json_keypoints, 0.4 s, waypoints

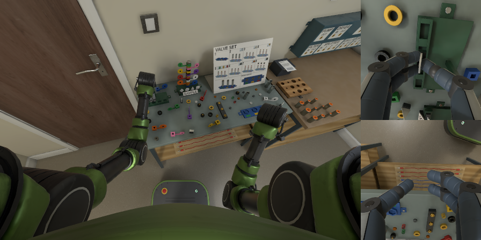R 383 -392 915, 0 0 -100, -37 93 0, 20, tips 0 -19 145, 12 18 147, -12 18 147. L 667 182 848, 0 0 -100, 97 26 0, 0, tips 0 7 144, 12 -8 146, -12 -8 146. Base. Head 0 60. Camera 100 0 1551, 50 0 -87, 0 -100 0
{"right": {"points": [383.3, -391.4, 1034.8, 390.9, -410.3, 914.9, 376.0, -373.3, 914.8], "thumb": [0.0, -19.4, 145.3], "index": [11.5, 17.7, 146.7], "middle": [-11.5, 17.7, 146.7]}, "left": {"points": [667.5, 181.5, 968.1, 677.0, 184.2, 848.1, 657.7, 178.9, 848.2], "thumb": [0.0, 6.9, 144.4], "index": [11.5, -7.6, 146.1], "middle": [-11.5, -7.5, 146.1]}, "base": [0.0, 0.0, 0.000], "head": [-0.001, 1.047]}

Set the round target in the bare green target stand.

{"right": {"points": [383.5, -391.6, 1034.7, 391.2, -410.8, 914.7, 376.1, -373.3, 914.6], "thumb": [0.0, -19.4, 145.7], "index": [11.5, 18.2, 147.0], "middle": [-11.5, 18.2, 147.0]}, "left": {"points": [667.4, 181.5, 964.3, 677.3, 184.2, 844.3, 657.7, 178.9, 844.3], "thumb": [0.0, -3.3, 139.0], "index": [11.5, 0.8, 142.0], "middle": [-11.5, 1.8, 141.9]}, "base": [0.1, 0.1, 0.000]}
